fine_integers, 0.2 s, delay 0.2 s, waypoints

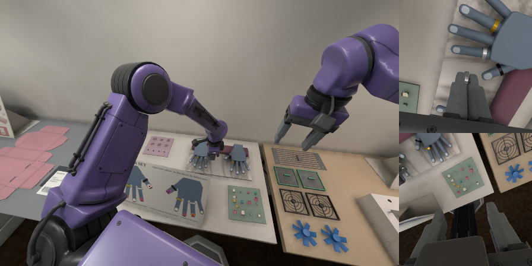R 447 -111 420, -1 0 -100, 0 -100 0, 60. L 505 124 116, 0 0 -100, 94 35 1, 5. Base. Camera 124 32 706, 63 27 -73, 40 -92 0
44652,-11066,41971,31413,-33,-84,6000,50451,12381,11593,17903,25813,95,549,0,0,0

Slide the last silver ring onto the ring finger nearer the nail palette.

44626,-11065,41983,31419,-12,7,6000,49717,-570,11383,17833,25833,-12,45,53,0,-2
